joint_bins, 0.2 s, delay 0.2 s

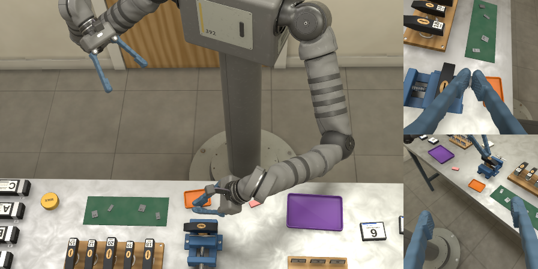R joints 21 41 22 142 -122 127 -58, 356 -215 328, 32 73 -60, 94 -33 10, 124. L joints 39 32 -27 98 -134 98 -60, 588 115 143, 21 -68 -70, -92 -38 9, 2. Camera 1155 525 1616, -46 -29 -84, -42 90 -8

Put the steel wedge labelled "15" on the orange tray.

128 128 128 128 128 128 128 255 116 122 127 119 134 124 129 0
